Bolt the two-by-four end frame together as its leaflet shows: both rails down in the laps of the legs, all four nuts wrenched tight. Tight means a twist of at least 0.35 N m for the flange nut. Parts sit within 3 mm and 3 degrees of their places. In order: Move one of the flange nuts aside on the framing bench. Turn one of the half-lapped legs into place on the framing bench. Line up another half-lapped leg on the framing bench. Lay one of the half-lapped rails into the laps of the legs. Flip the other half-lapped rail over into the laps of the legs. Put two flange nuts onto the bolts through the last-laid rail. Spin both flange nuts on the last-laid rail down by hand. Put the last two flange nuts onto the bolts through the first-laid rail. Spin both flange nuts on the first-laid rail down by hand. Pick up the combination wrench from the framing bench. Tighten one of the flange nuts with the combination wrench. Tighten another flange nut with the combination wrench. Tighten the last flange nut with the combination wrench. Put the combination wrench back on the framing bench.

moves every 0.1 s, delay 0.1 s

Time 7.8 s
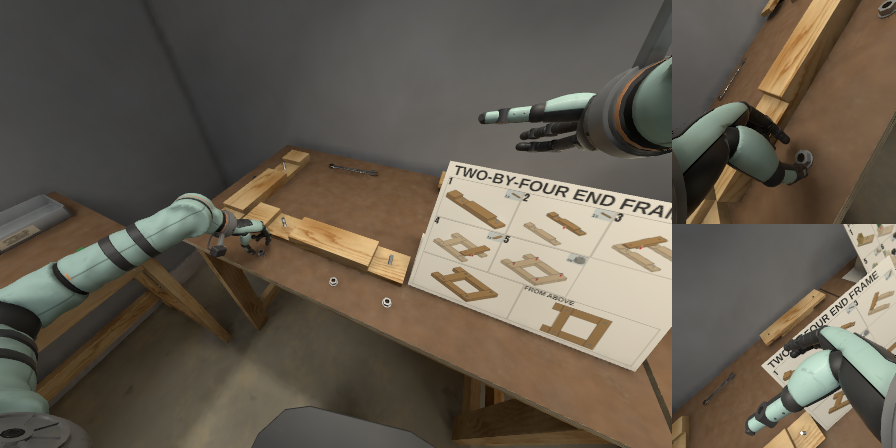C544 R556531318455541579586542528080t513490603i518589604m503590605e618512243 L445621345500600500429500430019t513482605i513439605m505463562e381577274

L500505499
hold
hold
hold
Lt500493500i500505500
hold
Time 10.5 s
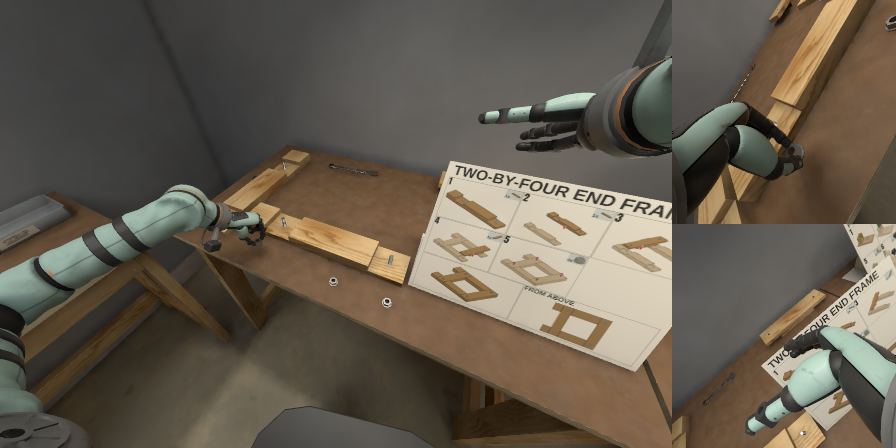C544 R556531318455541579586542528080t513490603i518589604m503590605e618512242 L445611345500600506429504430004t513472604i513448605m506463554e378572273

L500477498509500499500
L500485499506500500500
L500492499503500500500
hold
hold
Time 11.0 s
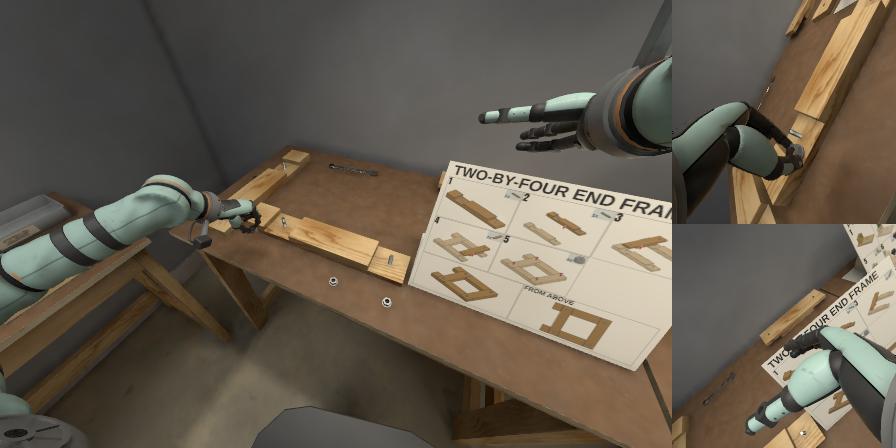C544 R556531318455541579586542528080t513490603i518589604m503590605e618512243 L445601345500598520429514431004t513472604i513448605m506463553e376568270

hold
B501502499
B504509496
B508519491
L497500501 B512528486
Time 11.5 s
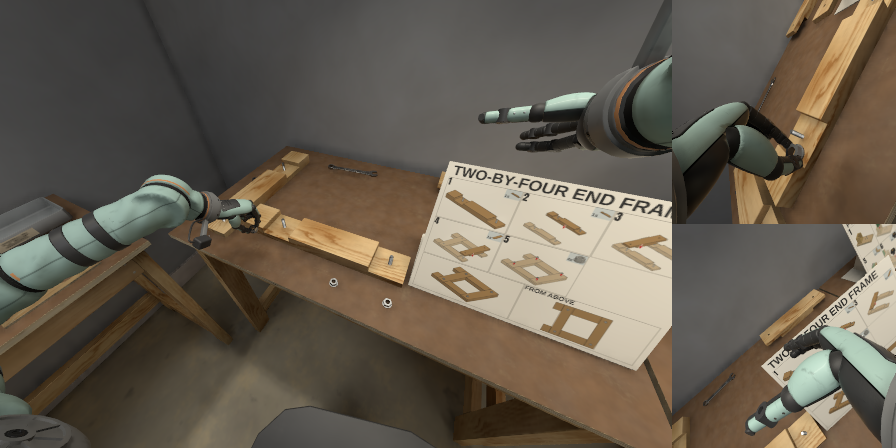C544 R556532318454540579586542528080t513490603i518589604m503590605e618512244 L444600346500598520429514431004t513472604i513448605m506463553e375568270

B516537482
B519545479
B522551476
B524555473
B525558472
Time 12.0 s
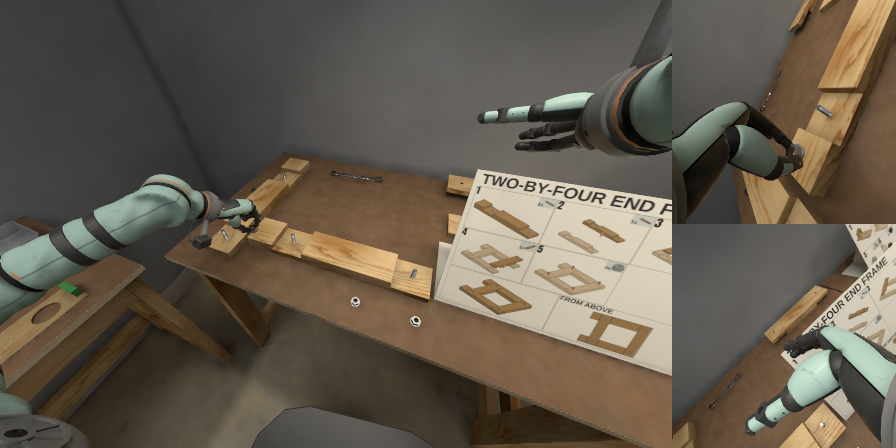C544 R556531319455541579586542528080t513490603i518589604m503590605e621512243 L445600346500598520429514431004t513472604i513448605m506463553e378568267

B526559471
B526559471
B525557473
B524554474
B521549476
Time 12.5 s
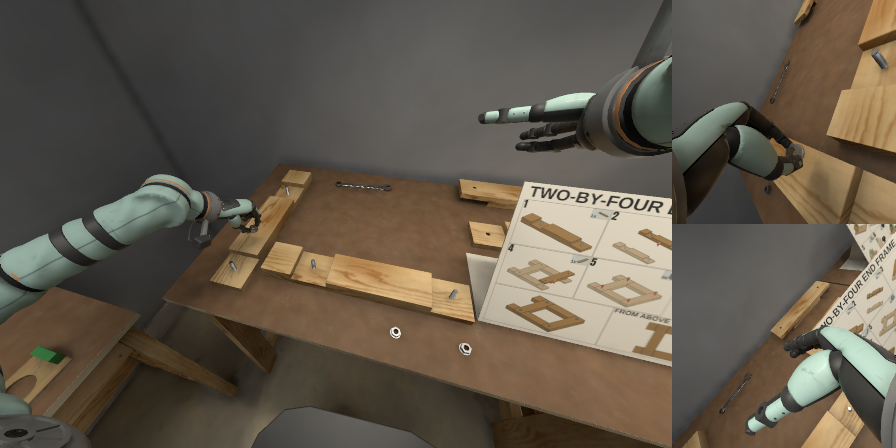C544 R556531318455541579587541528080t513490603i518589604m503590605e619512242 L445601345500598520429514431004t513472604i513448605m506463553e376568270

B518542480
B515534484
B511526488
B506516492
hold
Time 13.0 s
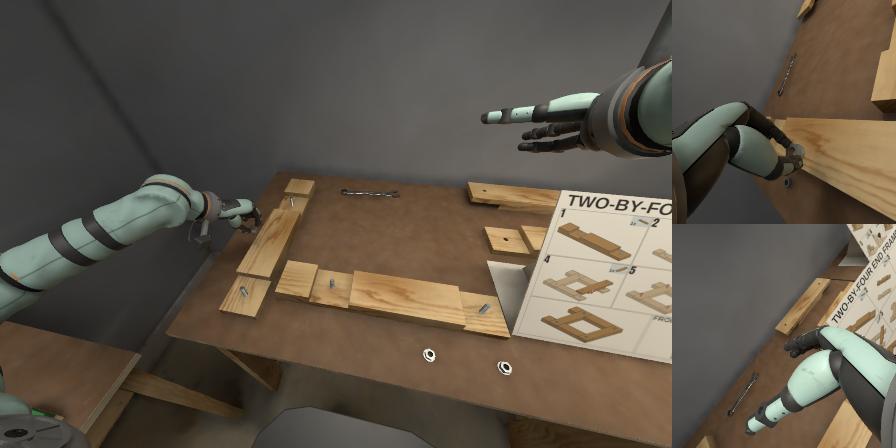C545 R556531318455541579587541528080t513490603i518589604m503590605e621512241 L446601345501598519429514431004t513472604i513448605m506463553e378568268

hold
hold
hold
hold
hold
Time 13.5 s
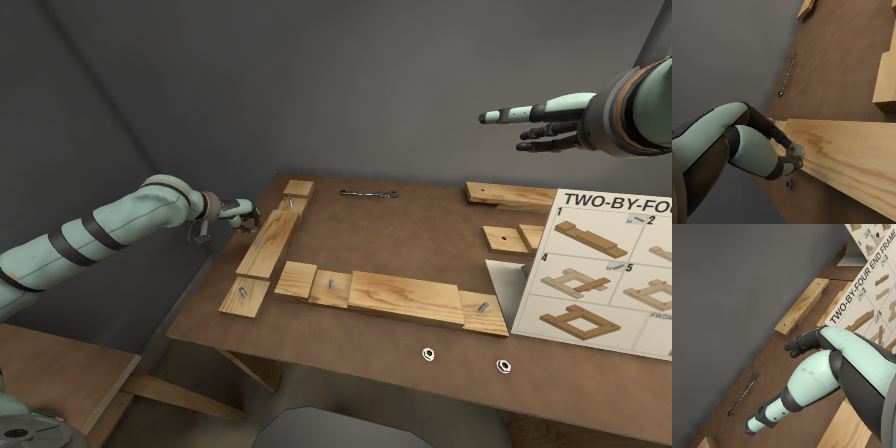C544 R556531318455540579586542528080t513490603i518589604m503590605e618512243 L445600345500598520429514431004t513472604i513448605m506463553e375568271

L499499499501500500500
hold
hold
hold
L505497499501500500500
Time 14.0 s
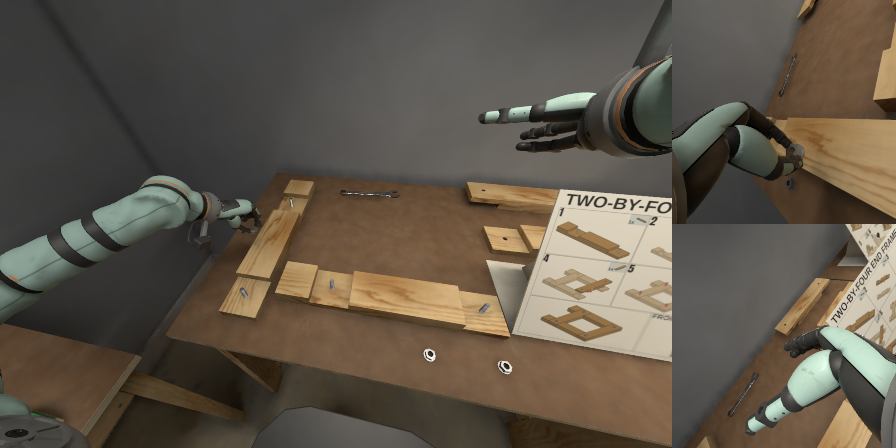C544 R556531318455541579587542528080t513490603i518589604m503590605e618512243 L445601345500598520429515431004t513472604i513448605m506463553e376568270

L510495498502500499500
L519493497503500498500
L529492496505500498500
L538492495505500497500
L545493495505500496500
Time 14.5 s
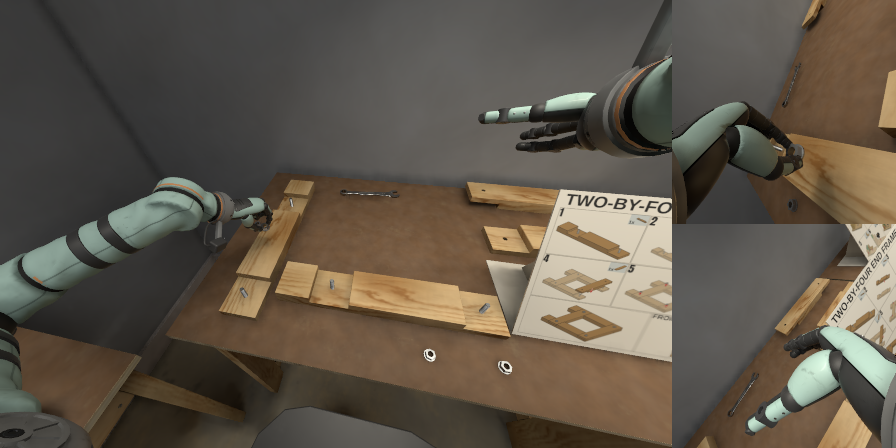C544 R556531318455541579587542528080t513490603i518589604m503590605e619512243 L455598345503596526430521432004t513472604i513448605m506463553e378571273

L548497495503500496500
L549502495499500496500
L549506496494501499500e539519531
L547511497489501502500
L542515498486500503500
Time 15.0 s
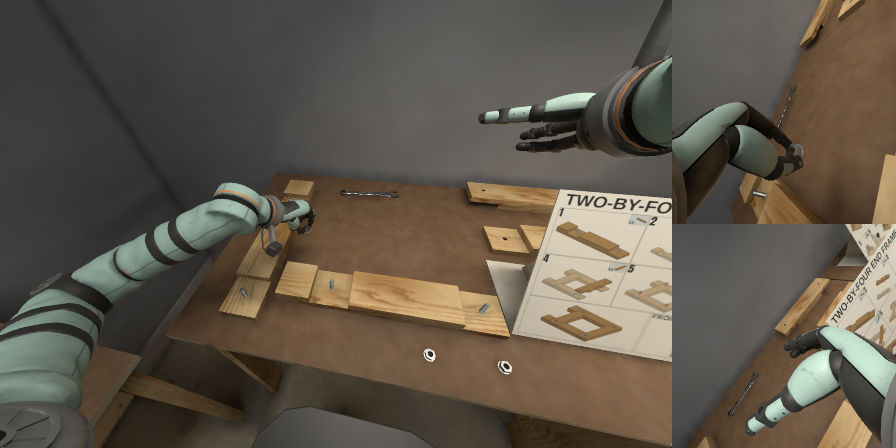C544 R556532318455541579587542528080t513490603i518589604m503590605e618512243 L482600343507597523431521431004t513472604i513448605m506463553e395582288

L535519498485500504500
L525522498488500504500
L516524499492500503500
L507525499496500501500t502491497m500499499
L502524499499500500500
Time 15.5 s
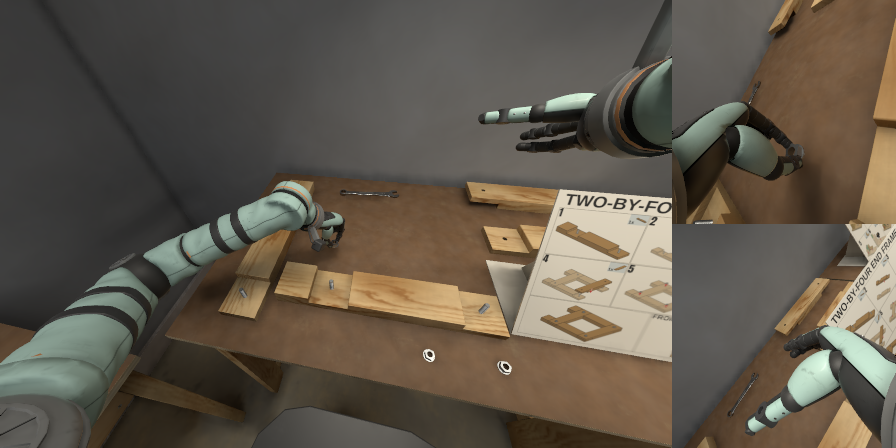C544 R556532318455541579586542528080t513490603i518589604m503590605e618512242 L497613341500600501430500428004t513472604i513448605m506463553e412585299

L500520499
L499516499
L499512499
L500507499
L500504499
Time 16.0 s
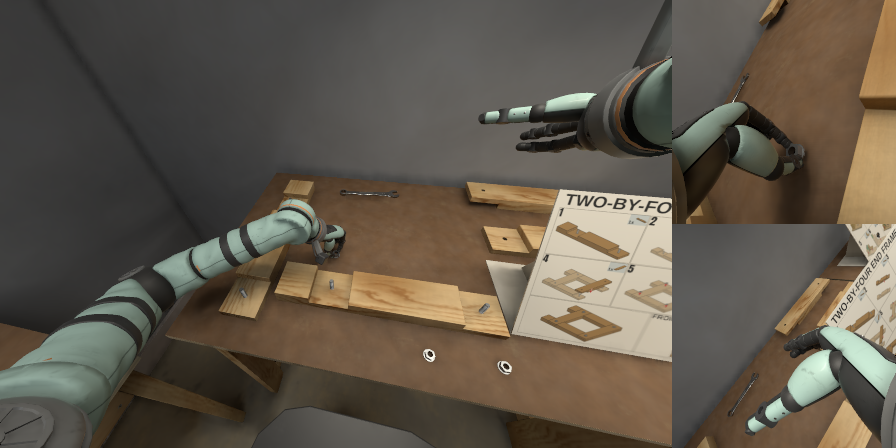C544 R556532318455541579586542528080t513490603i518589604m503590605e618512242 L497623342500600500430500428005t514472604i513448605m506462552e413591296

hold
hold
L499499499
hold
hold
L500498499t500493498i501507498
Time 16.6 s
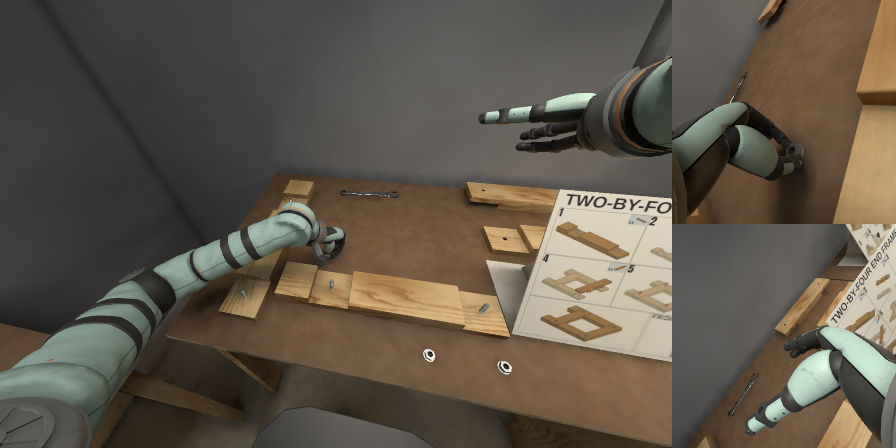C544 R556532318455541579586542528080t513490603i518589604m503590605e618512242 L497624342500600500430500428005t514472604i513448605m506462552e413592295

Lt500498499i500502499
Lt500501500i500499500
Lt500501500i500499500
Lt500502500i500498500
Lt500502500i500498500
